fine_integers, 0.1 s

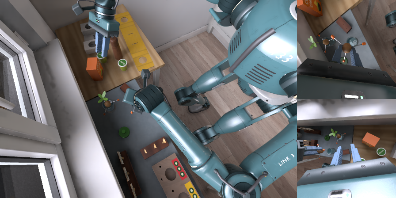R 559 -247 242, 42 36 -83, 44 -89 -16, 27. L 500 -52 139, 15 -40 -90, -77 52 -36, 27. Base. Camera 520 186 717, -11 -37 -92, -94 35 -2
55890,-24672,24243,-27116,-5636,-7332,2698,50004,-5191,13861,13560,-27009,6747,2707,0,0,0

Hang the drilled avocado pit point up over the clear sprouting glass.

56927,-28284,24905,-27616,-5837,-9451,2698,49998,-5696,13052,14463,-27485,3359,7,-20,10,0
